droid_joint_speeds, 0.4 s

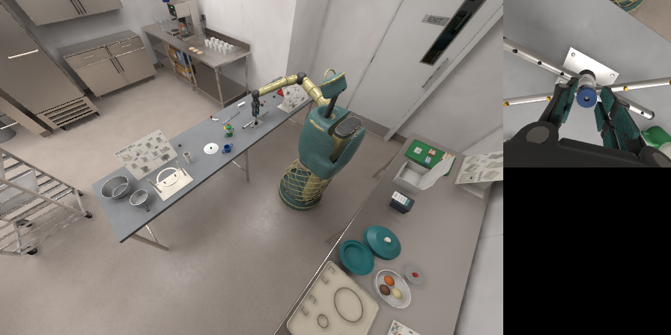R joints 105 16 75 88 105 79 -124, 765 106 961, 0 1 -100, -23 97 1, 40. Torso joints 601. Base. Camera -379 1156 2145, 44 -37 -82, -67 -75 -2

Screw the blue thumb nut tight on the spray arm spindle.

[0.00, 0.00, 0.01, 0.00, -0.01, 0.01, -0.21, 0.77, 0.000, 0.000, 0.000, 0.000]
